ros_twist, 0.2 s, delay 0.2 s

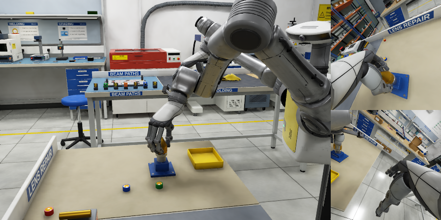R 509 -82 1043, 0 1 -100, 97 24 0, 104, tips 9 -10 133, 25 112 135, 7 113 135, -11 113 131. L 571 247 908, -1 0 -100, -51 -86 0, 42, tips 14 -21 134, 25 -80 135, 6 -80 135, -11 -79 131. Camera 395 1100 1282, 18 -94 -28, -98 -18 0

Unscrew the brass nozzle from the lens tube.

right_twist: {linear: {x: 0.000, y: 0.001, z: 0.000}, angular: {x: 0.00, y: 0.00, z: 0.00}}
right_gripper: {position: 0.104}
right_thumb: {thumb_x: 0.000, thumb_y: 0.000, thumb_z: 0.000}
right_index: {index_x: 0.000, index_y: 0.000, index_z: 0.000}
right_middle: {middle_x: 0.000, middle_y: 0.000, middle_z: 0.000}
right_ring: {ring_x: 0.000, ring_y: 0.000, ring_z: 0.000}
left_twist: {linear: {x: -0.003, y: 0.007, z: 0.000}, angular: {x: 0.01, y: -0.02, z: -1.96}}
left_gripper: {position: 0.041}
left_thumb: {thumb_x: 0.000, thumb_y: 0.000, thumb_z: 0.000}
left_index: {index_x: 0.000, index_y: 0.000, index_z: 0.000}
left_middle: {middle_x: 0.000, middle_y: 0.000, middle_z: 0.000}
left_ring: {ring_x: 0.000, ring_y: 0.000, ring_z: 0.000}
